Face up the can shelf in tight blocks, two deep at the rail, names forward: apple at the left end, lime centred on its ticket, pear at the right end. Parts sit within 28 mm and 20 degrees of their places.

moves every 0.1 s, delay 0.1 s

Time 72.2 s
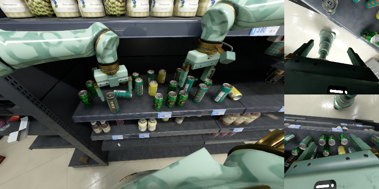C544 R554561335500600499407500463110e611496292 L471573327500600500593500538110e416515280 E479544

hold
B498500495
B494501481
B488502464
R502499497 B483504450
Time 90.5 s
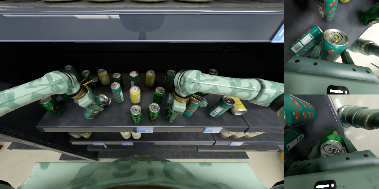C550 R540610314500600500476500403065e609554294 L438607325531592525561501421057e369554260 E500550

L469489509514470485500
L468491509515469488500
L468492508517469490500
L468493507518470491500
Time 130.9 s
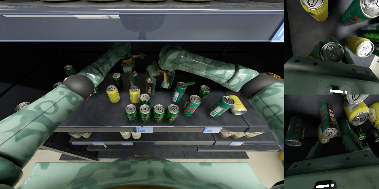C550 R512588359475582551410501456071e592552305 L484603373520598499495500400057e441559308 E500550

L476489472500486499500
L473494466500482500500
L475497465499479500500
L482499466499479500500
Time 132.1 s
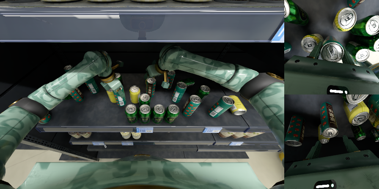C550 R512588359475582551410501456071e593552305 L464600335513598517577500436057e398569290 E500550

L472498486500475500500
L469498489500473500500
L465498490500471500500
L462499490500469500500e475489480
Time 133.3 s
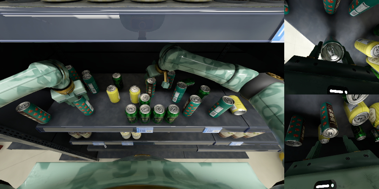C550 R512588359475582551410501456071e593552305 L414599321487598516575499566057e369551261 E500550

L453498488500467500500
L451499487500468500500
L449499487500471501500
L451498487500475500500
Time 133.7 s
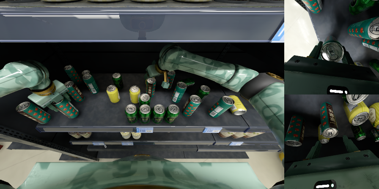C550 R512588359475582551410501456071e593552305 L393600315481598507534499594057e364543249 E500550

L456498488500480500500
L469501491500487501500
L482504495500493501500
L493503498
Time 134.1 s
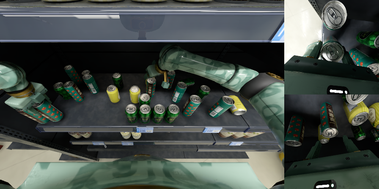C550 R512588359476582551410501456071e593552305 L376600311479598502508499600057e363539242 E500550

hold
L501499499500500500500
hold
L500499499
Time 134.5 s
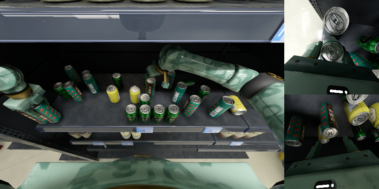C550 R512588359476582551410501456071e593552305 L375601311479598502506499600057e363539241 E500550

L500503500
L499508500
L499508500
L499504499
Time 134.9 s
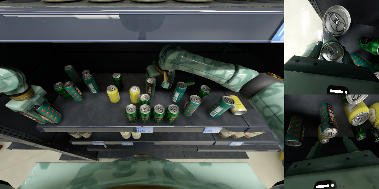C550 R512588359476582551410501456071e593552305 L374604311479598502507499600057e363539242 E500550

L499501499
L500501499500500500514
L500501499
hold
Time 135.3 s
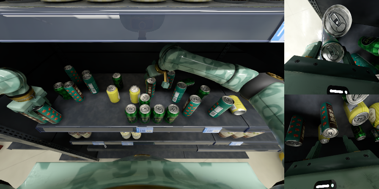C550 R512588359475582551410501456071e592552305 L374605311479598502507499600071e362539242 E500550

hold
L500497500
L500483499
L501468500
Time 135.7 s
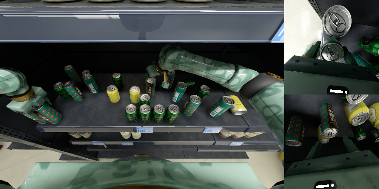C550 R512588359476582551410501456071e593552305 L374600311479598502506499600071e363539241 E500550

L503464504
L506469510500501499500
L512481522499501497500
L518491535499502495511
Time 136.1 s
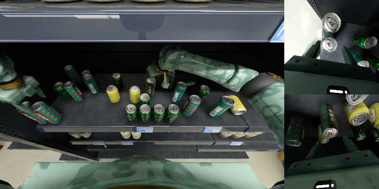C550 R512588360476582551410501456071e593552306 L378589318483598502508500600074e363540247 E500550

L525497547499503492500
L529499553499504490500
L529500551499504491500
L526501545499504493500
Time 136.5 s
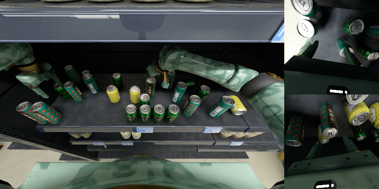C550 R512588359476582551410501456071e593552305 L388588337495600500513500599082e372548269 E500550

L519503532500502495500
L511505519501501497500
L504503508
L500501501
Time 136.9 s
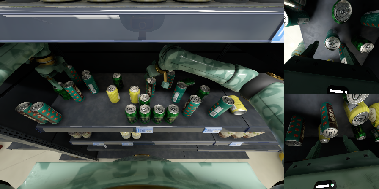C550 R512588359476582551410501456071e593552305 L393590348501600500515500599082e378550278 E500550

hold
hold
L500515500
L501530500
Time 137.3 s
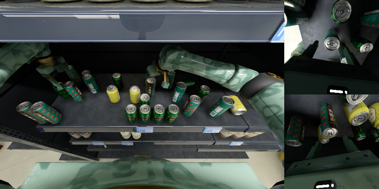C550 R512588359476582551410501456071e593552305 L393593348500600500515500599082e378551278 E500550

L500531500
L500524500
L500516499
L500508499500500501460
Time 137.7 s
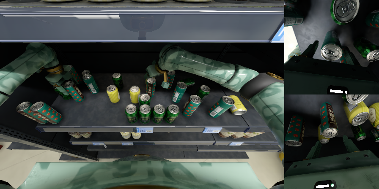C550 R512588359476582551410501456071e593552305 L393604348500600500515500599080e379557277 E500550

L500503499500500500460
L501501499500500500460
L501501499500500500490
L500499499500500500490
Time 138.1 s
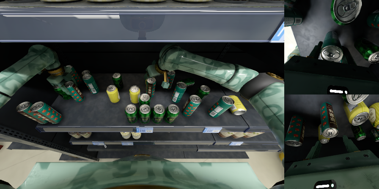C550 R512588359476582551410501456071e593552305 L393605348500600500515500599057e379557277 E500550

L498491498500502500490
L494483495500505500500
L488484491500512500500e494497493
L482490487500520500500
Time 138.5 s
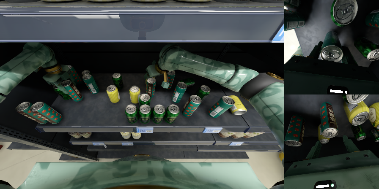C550 R512588359475582551410501456071e593552305 L389600345500600500529500596057e377555275 E500550

L479495485500526500500
L478498485500530500500
L481499487500530500500
L484498489500528500500
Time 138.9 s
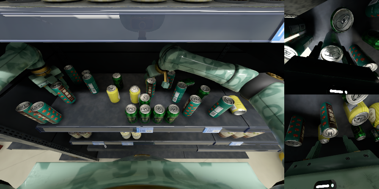C550 R512588359476582551410501456071e593552305 L381599340500600500563500577057e373555268 E500550

L485498490500527500500
L485499490500527500500
L483499490500528501500
L482498490500530501500
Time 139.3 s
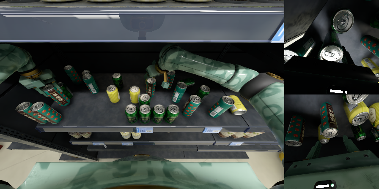C550 R512588359475582551410501456071e593552305 L374599335500600500590500544057e371555263 E500550

L479498489500533500500
L477498488500534500500
L475498487500532501500
L475499487500528501500
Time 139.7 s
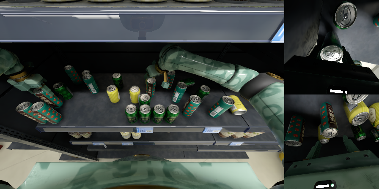C550 R512588359475582551410501456071e593552305 L364599330500600501600500496057e368554258 E500550

L482502490500519500500
L490504494500510500500e499503496
L495502497500504501500e500503498
Le500501500
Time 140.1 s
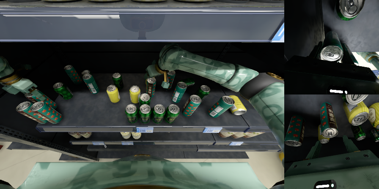C550 R512588359476582551410501456071e593552305 L358601327500600500597500477057e368554256 E500550

hold
L501499499
hold
L500499499
L501503499500501500500
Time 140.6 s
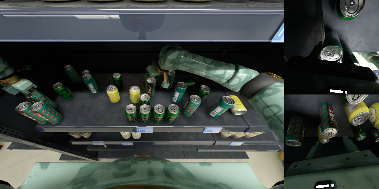C550 R512588359476582551410501456071e593552305 L358601327499600501597501477057e368554256 E500550

L501508498
L501508498
L500504498
L500501499
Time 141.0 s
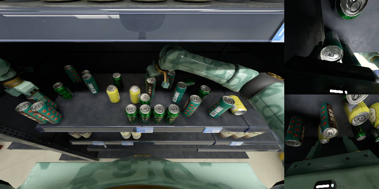C550 R512588359476582551410501456071e593552305 L358604327499600500597501476057e368555255 E500550

L501501499500500500514
hold
hold
hold
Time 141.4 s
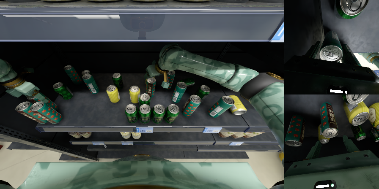C550 R512588359476582551410501456071e593552305 L358605327500600501597501476071e368555255 E500550

L500497499
L500483499
L501469500
L505466503500501500500
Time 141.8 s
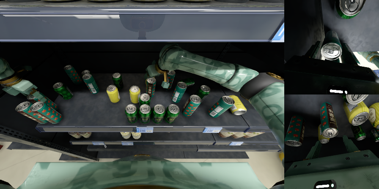C550 R512588359476582551410501456071e593552305 L358598327499600501597501476071e367553255 E500550

L511471507500504499500
L523482516501510499500
L533492524503517499500
L541498529504524498500
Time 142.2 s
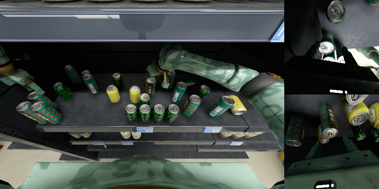C550 R512588359476582551410501456071e593552305 L370589335502600503590500457071e370553262 E500550

L544499530504529497507
L544500530504532497500e522516530
L543500529505533496511e525516531
L543499529504533495500
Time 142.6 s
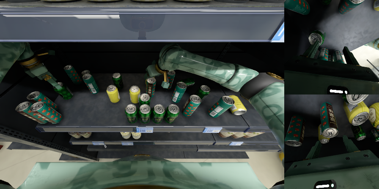C550 R512588359476582551410501456071e593552305 L387589348508599507564500423084e379559276 E500550

L544499528503532495500
L545500529503530495500
L545500529502527496500
L538499524501520497500
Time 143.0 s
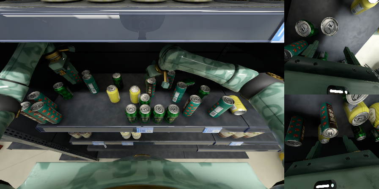C550 R512588359476582551410501456071e593552305 L406590361519598504522499402084e393561291 E500550

L527499517501512498500
L513500509501505499500
L503500502
L499499499501500500500
